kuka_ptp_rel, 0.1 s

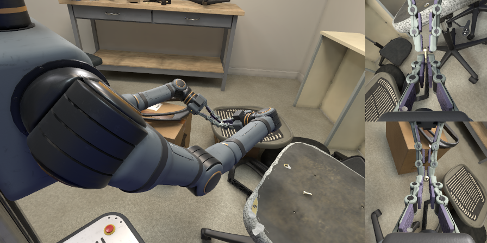R joints 39 -2 56 51 -81 -109, 649 -21 659, 19 79 -58, 90 10 42, 10. L joints 33 -1 58 60 -72 -108, 653 17 642, 31 -83 -46, -90 -10 -42, 4. Torso joints 486. Camera 13 -425 1166, 57 59 -57, 74 -67 5

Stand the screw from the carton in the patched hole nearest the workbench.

R: GRIP(0.0)
L: PTP_REL {A1 0.22, A2 0.05, A3 -0.34, A4 0.13, A5 -0.18, A6 -0.19}
L: GRIP(18.3)
